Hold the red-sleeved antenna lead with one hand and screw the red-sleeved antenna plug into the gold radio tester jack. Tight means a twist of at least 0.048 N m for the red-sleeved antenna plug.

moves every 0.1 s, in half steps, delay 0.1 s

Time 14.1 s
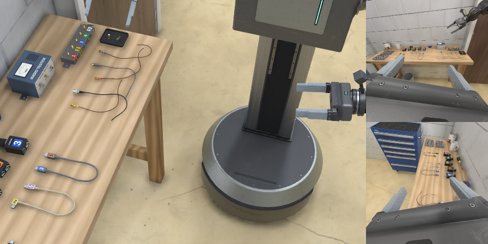C553 R449760545479550416404474508110e464731665 L576756470402513515518530594110e687787480

hold
R500504500 L500504500
R500514500e500514500 L500514500e500514500
R500528500e500530500 L500528500e500528500
R500540500e500542500 L500542500e500542500
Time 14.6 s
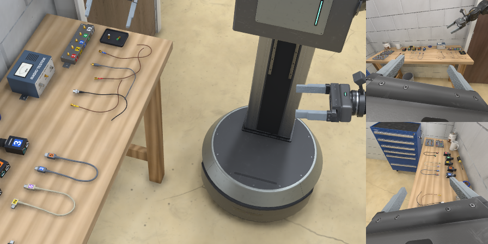C553 R449762545479550416404474508110e464732665 L576758470402513515518530594110e687788480

R500550500e500548500 L500550500e502548501
R500554500e500550500 L500554500e502552504
R500548500e500546500 L500548500e502548501
R500546500e500546500 L500546500e500546500
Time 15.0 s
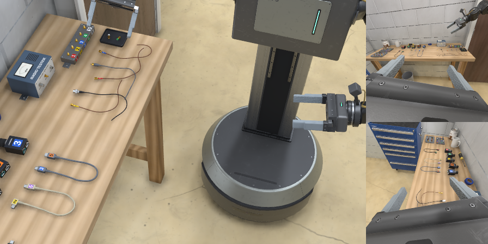C553 R449773545479550416404474508110e464742665 L576769470402513515518530594110e688798480

R500548500e500546500 L500548500e500546500
R500546500e500546500 L500546500e500546500
R500542500e500544500 L500542500e500544500
R502542501e500544500 L502542501e500544500
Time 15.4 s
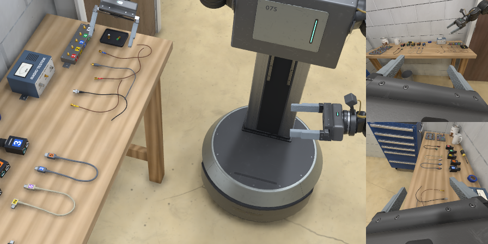C553 R449782545479550416404474508110e464752665 L576778470402513515518530594110e688807480

R502544501e500544500 L502544501e500544500
R500542500e500542500 L500542500e500542500
R500536500e500538500 L500538500e498538499
R500526500e501532498 L500528500e498532496
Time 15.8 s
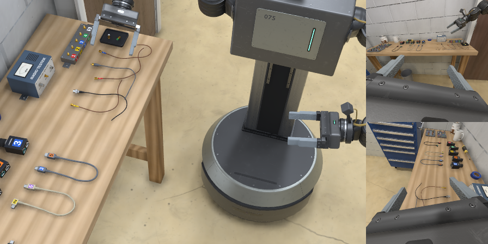C553 R449791545479550416404474508110e464761665 L576787470402513515518530594110e688817480

R500514500 Le498518496
hold
hold
L500502500
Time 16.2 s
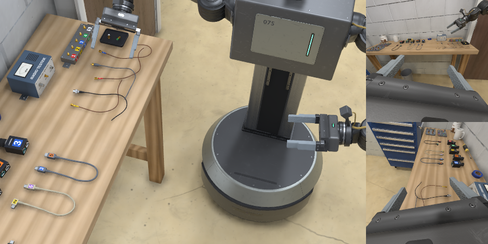C553 R449794545479550416404474508110e464765665 L576790470402513515518530594110e687821480

hold
R500502500500500500460 L500502500500500500460
R497504503502504494460 L493504505502500501460
R494506508505510488460 L485506511503502503460
R490510512509518484500 L473510519505502504460
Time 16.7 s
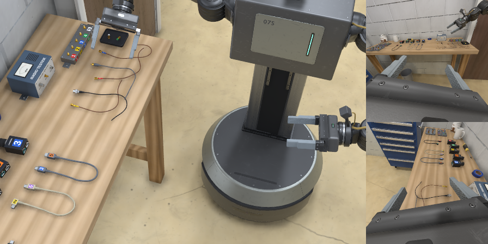C553 R449794545479551416404475509110e464765665 L575790470402513515518530594092e687821480

R487514515511522478500 L464514524507502504460
R486516517512526476460 L461516527509502505461
R486514517512528476460 L461514527509502505500
R486514517512528476460 L462514526508502506500
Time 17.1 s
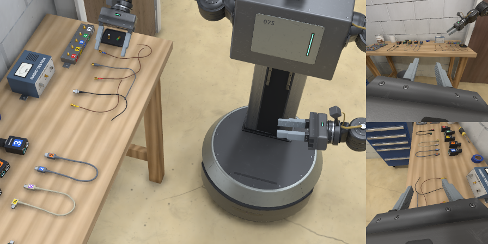C553 R446796548475559424403488522066e465758663 L568793475402509517519526595034e682826480

R486512517511528478469 L461516524508502506500
R487512515511530478500 L462516526508502506500
R488512514513532479500 L461514527507502504500
R490512512511532481500 L462514526507502504500
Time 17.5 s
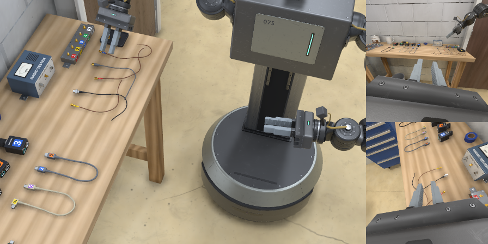C553 R443799551471570435409501542021e466749659 L560796480402504519519521596024e675832481

R490512512511532483500 L462514526509502505500
R491512511511532483500 L464516524508502506500
R492512509510532485500 L462514526508504506500
R494514508510534485500 L462516523509504505500
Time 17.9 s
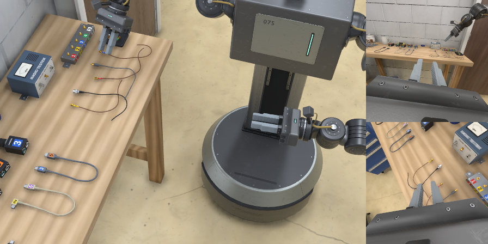C553 R441802554467579448422508562021e466739651 L552799485402499520520517597024e667838483

R494516508509534487500 L464514524509502505500
R493516505510534488500 L464512524508502506500
R495516503509534489500 L462514526506502505500
R497518500509536492500 L462514523507502504500
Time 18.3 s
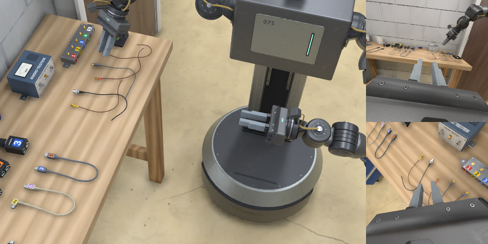C553 R439805555464585462440510580021e466730641 L545802491403494522522511597024e660844486

R500522497509536492500e485480435 L465514523509502505500
R503524497509534492500e482486432 L464514524509502505500
R501526496508534494500e489482427 L464514524509502505500
R501528496508536497500e489480420 L462514523508502506500
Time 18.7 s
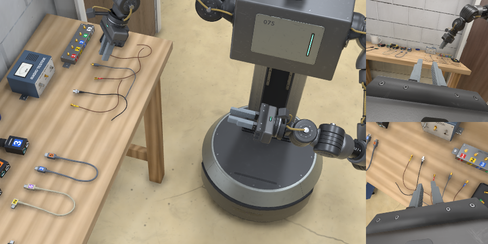C553 R439809555462590477463508593021e464724628 L537805495403490523523507597024e652849489

R506530492508536499500e482494419 L465516523508502506500
R506528492507530498500e486498427 L469512518507502504500
R505526494506524500500e494496437 L473510516506502502500
R504520495504520501500e496498449 L480506514505502504500
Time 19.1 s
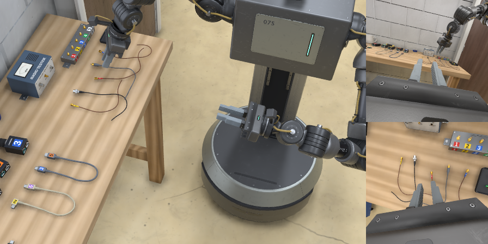C553 R440815553460591493487502599021e461722612 L529808500404485524524502597024e645854494

R505516497503514500500e491506464 L487506510
R505508497501508498500e493506481 L493502505502500501500
R501504498
R500502500500500500500
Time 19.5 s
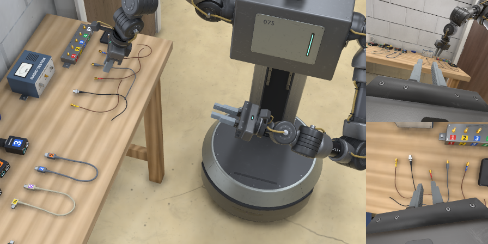C553 R441819552459591499498500600021e460722604 L526809502405483525525500597024e642856497

hold
L500500500
hold
hold
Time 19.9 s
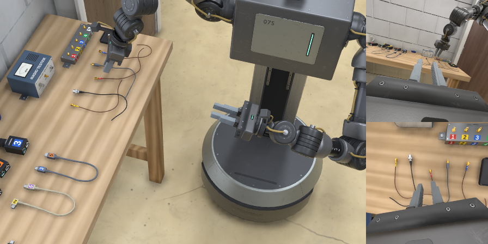C553 R441819552459591499498500600021e460722603 L526809502405483525525500597024e642856497

hold
R492510503500500494500
R485522505501500490500
R474536509500500484500
R467544511501500480500
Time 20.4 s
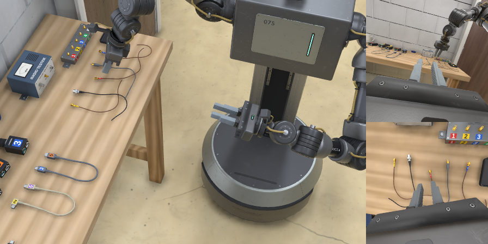C553 R439821553463593499498500600021e457725605 L526809502405483525525500597024e642856497

R465546510500500479500
R468544510500500479500
R474536509501500483500
R481526507502500488500
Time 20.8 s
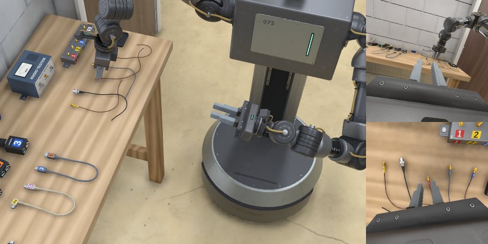C553 R433830555477597499498500600021e450735610 L526809502405483525525500597024e642856497

R490514502500500494500
R497504500
hold
hold
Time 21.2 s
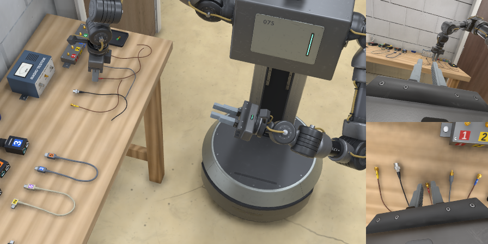C553 R430834556483599499498500600021e448739612 L526809502405483525525500597024e642856497

R500500500
R500502500
R500504500
R500506500
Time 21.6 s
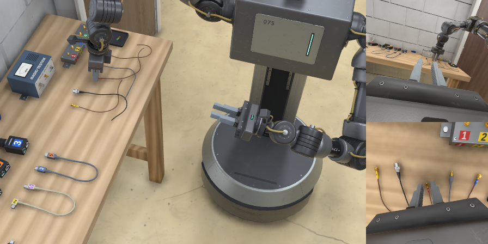C553 R430834556482598499498500600021e448739612 L526809502405483525525500597024e642856497

R500506500
R500506500
R500506500
R500506500
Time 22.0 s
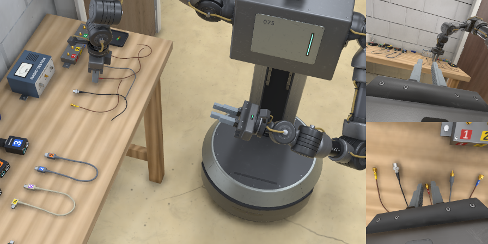C553 R430835556482598499498500600021e447740611 L526809502405483525525500597024e642856497

R500504500
R500504500
R500506500
R500500500
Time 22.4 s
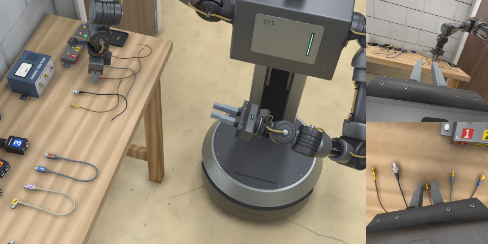C553 R430836556482598499498500600021e447741611 L526809502405483525525500597024e642856497

hold
hold
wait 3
R500500500500500500491
hold
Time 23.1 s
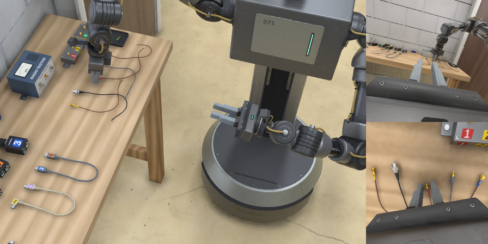C553 R430836556482598499498500600021e447741611 L526809502405483525525500597024e642856497

hold
R500500500500500500495
hold
hold
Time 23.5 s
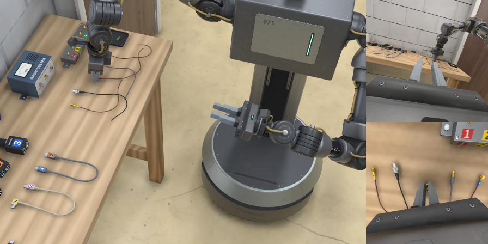C553 R430836556483598499498500600009e447741611 L526809502405483525525500597024e642856497

R500498500
R500482500497502500497
R500458497492504501500
R506432492486506501497
R513416488482506503497
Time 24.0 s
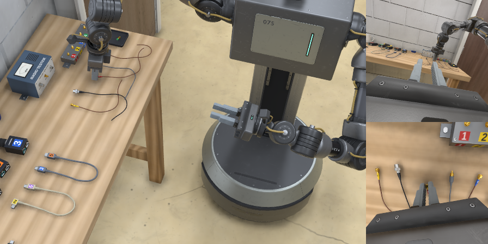C553 R429832556482598497499503600009e448739614 L526809502405483525525500597024e642856497

R524412478482508503497
R533414468482510503497
R542418460480510502497
R548424456480508502497
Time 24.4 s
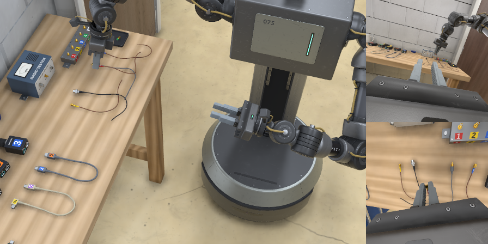C553 R434815551480597485505516599009e454733621 L526809502405483525525500597024e642856497

R549424455480508502497
R549424455479508503497
R549424455479508503497
R548424456480508502497
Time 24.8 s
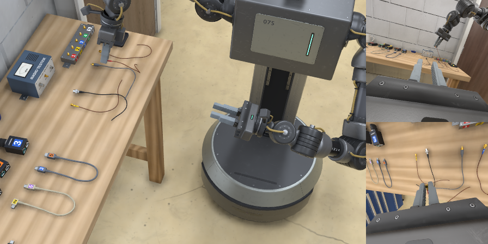C553 R444799542476593473511530595009e461726623 L526809502405483525525500597024e642856497

R548426456480508502497
R547424454479508500497e518482494
R546424455479508500500e509488489
R546424455480508502497e509488484
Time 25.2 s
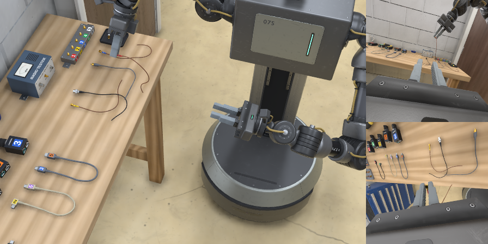C553 R453783533472588461516544589009e467719622 L526809502405483525525500597024e642856497

R544430461482508503497e519478484
R541438464483508501497e519480484
R533448470486506501497e510486485
R525458477489504501497e509490487
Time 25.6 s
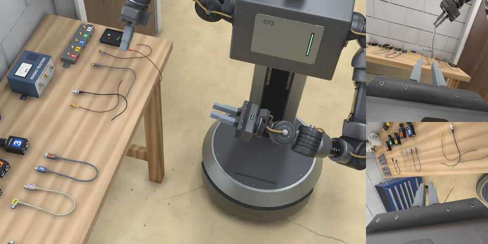C553 R463768524469582452520556581009e470715619 L526809502405483525525500597024e642856497

R518468482492504501500e511490491
R514476486493502502497e512490495
R509486492
R503494497497500500497
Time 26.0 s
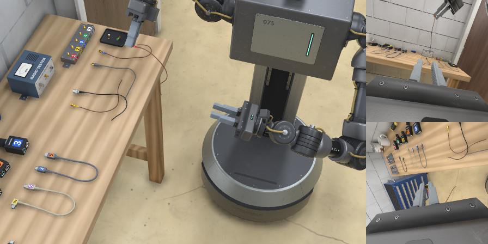C553 R467761520467578447522561576009e472713616 L526809502405483525525500597024e642856497

hold
hold
R502500501500500500497
R503500500500500500497
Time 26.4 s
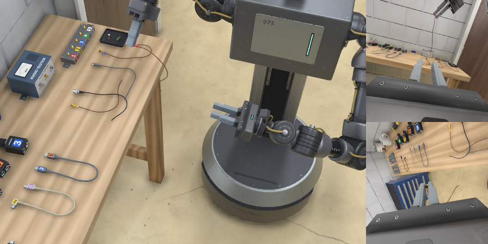C553 R467760520467577446522562576009e473713616 L526809502405483525525500597024e642856497

R502500501500500500497
R500500500500500500497
R500500500500500500497
R500498500500500500497
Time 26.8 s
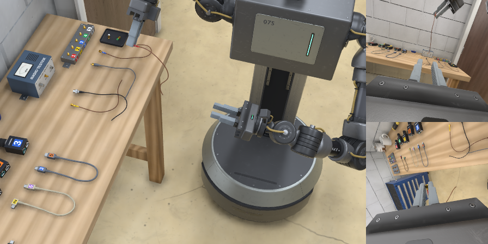C553 R467760520467577446522562575009e473713616 L526809502405483525525500597024e642856497

R500498500500500500497
R500500500500500500497
R500500500500500500497
hold
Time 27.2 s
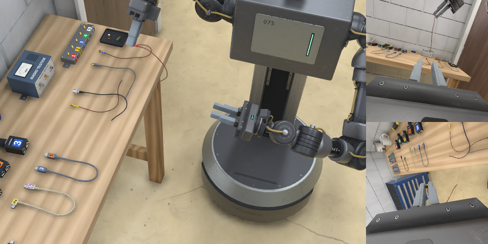C553 R467760520467577446522562575009e473713616 L526809502405483525525500597024e642856497

hold
R502500501500500500497
R500500500500500500497
R500500500
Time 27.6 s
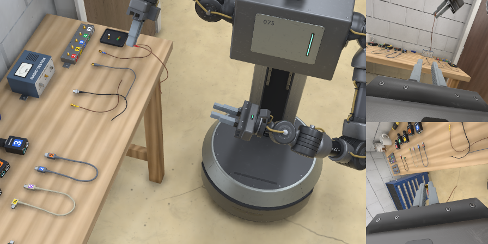C553 R467760520467577446522562575009e473713616 L526809502405483525525500597024e642856497

hold
Le505494494
R502500501500500500497 Le521478476
R500500500500500500497 Le534462460
Le537452453
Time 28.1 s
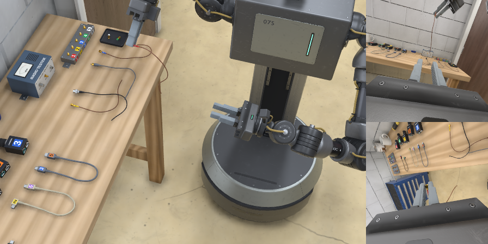C553 R467760520467577446522562576009e473713616 L526809502405483525525500597024e644854495

Le533448455
Le529446457
R502500501500500500497 Le525442458
R502500501500500500497 Le521440460
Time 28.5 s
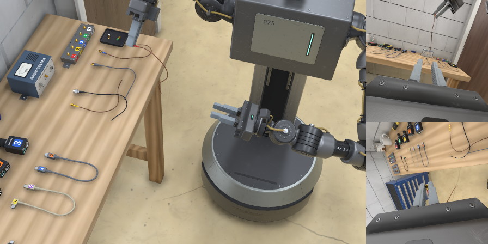C553 R467760520467577446522562576009e472713616 L526809502405483525525500597024e651844485

L496500502500500503497e510448467
L479502509502500507496e483482489
R500498500500500500497 L457504516504500514500
R500498500500500500497 L435506526506502521497
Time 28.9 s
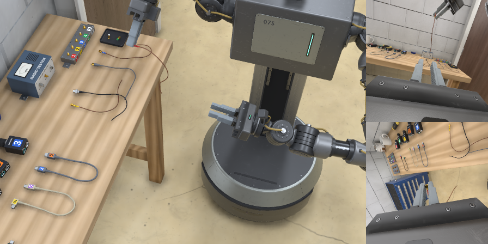C553 R467760520467577446522562576009e473713616 L523809503405479525525500597020e652835479

R500500500500500500497 L420506532506502526500
R500500500500500500497 L415506535508502528500
R499500502500500500497 L415506535508502528500
R500500500500500500497 L418506535509502529500
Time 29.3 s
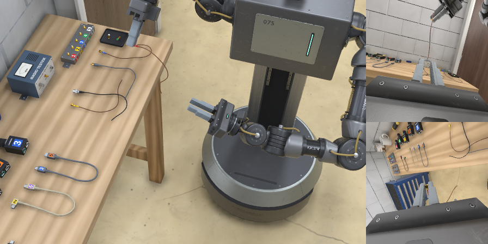C553 R467760520467577446522562576009e473713616 L507810510411461525527500596017e635845488

R500500500500500500497 L419504533508500528500
R500500500500500500497 L428494528508500525500
R500500500500500500497 L443484520506500521500
R502500501500500500497 L460482513504500514500
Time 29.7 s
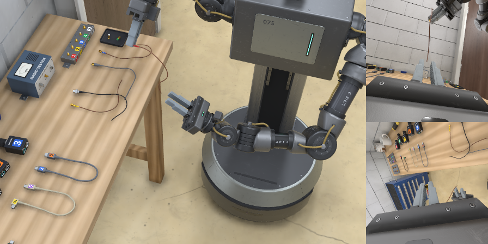C553 R467760520467577446522562576009e473713616 L491810516421444523528500596017e614851502

R503500500500500500497 L472484508502500510500
hold
L496496502502500501500
R500498500500500500497
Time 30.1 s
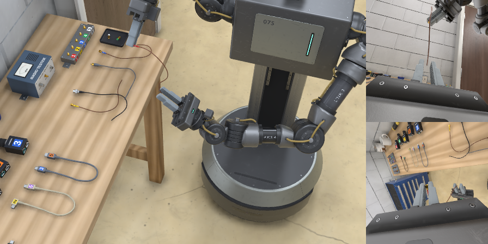C553 R467760520467577446522562576009e473713616 L486807518424438523528500596017e605849508

R500498500500500500497
R500500500500500500497 L501500498
R500500500500500500497
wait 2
R502500501500500500497 L500500500500500500497
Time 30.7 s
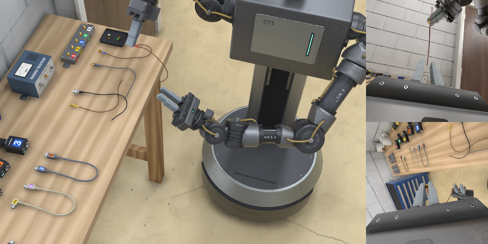C553 R467760520467578446522562576009e473713616 L486807518424438522528500596017e605849508

R502500501500500500497
L500500500500500500497
hold
R500500500500500500497 L502500501500500500497
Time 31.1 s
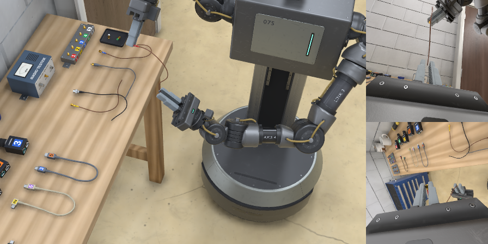C553 R467760520467578446522562576009e473713616 L486807518424439522528500596011e605849508

R500500500500500500497
R500500500500500500497 L500500500500500500497
R501498498500500500497
R501498498500500500497
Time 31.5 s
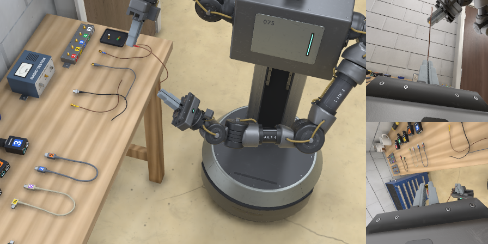C553 R467760520467578446522562576009e473713616 L486807518424439522528500596001e605849508

R500500500500500500497
R502500501500500500497
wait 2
R500502500
R500510500500500500497e501510498 L502510501e501510498
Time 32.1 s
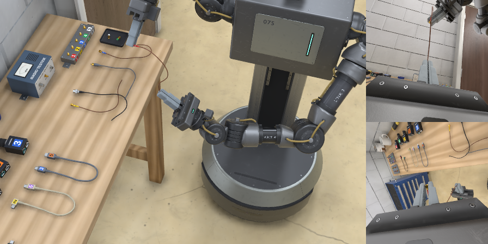C553 R467760520467578446522562576009e473713616 L486807518424439522528500596001e605849508

R500528500e501526498 L500528500e501528498
R500544500e498542499 L501544498e500542500
R500552500e496546499 L500552500e500546503
R500550500e497544497 L500552500e500546503
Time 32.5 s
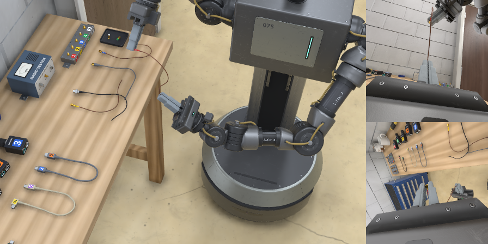C553 R467766520467578446522562576009e472718616 L486813518424439522528500596001e605854508

R500546500e498542499 L500546500e499544502
R501540498e501542498 L500540500e500542500
R501532498e506540500 L500530500e498540496
R500516500e506526500 L500516500e500526494
